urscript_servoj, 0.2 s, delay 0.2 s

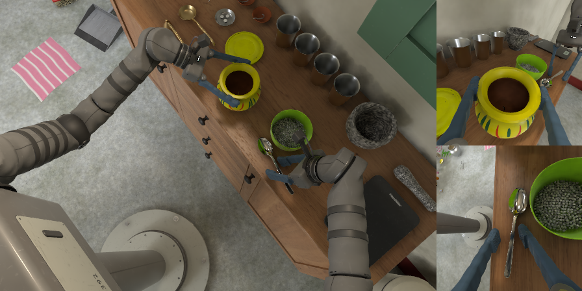R joints 72 30 -87 71 -98 84 -84, 571 -90 823, -19 45 -87, 98 10 -16, 38. L joints 21 17 -2 92 -136 84 -76, 642 157 896, 51 -75 -42, -83 -56 0, 115. Camera 311 -148 1772, 18 22 -96, 76 -65 -1
servoj([1.2505, 0.5189, -1.5232, 1.2329, -1.7113, 1.4722, -1.4650]) # right
rq_move(176) # right
servoj([0.3723, 0.2927, -0.0269, 1.6047, -2.3723, 1.4610, -1.3281]) # left
rq_move(19) # left

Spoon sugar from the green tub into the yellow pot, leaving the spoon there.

servoj([1.2286, 0.6058, -1.5064, 1.4282, -1.8390, 1.3149, -1.1210]) # right
rq_move(196) # right
rq_move(35) # left
